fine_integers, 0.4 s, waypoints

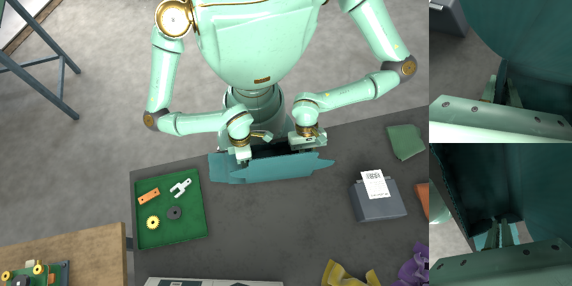R 435 -133 61, 32 -1 -95, 95 -3 32, 7. L 471 78 30, 60 -3 -80, -8 -100 -2, 20. Base. Camera 738 -169 941, -42 -5 -91, 18 97 -14
43478,-13256,6108,20724,20098,3338,658,47109,7799,3009,29690,-1249,9959,2007,0,0,0

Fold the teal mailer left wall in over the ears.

43361,-13271,5123,20852,20247,3098,861,47183,8600,2988,30417,-1774,10418,1021,3,15,3
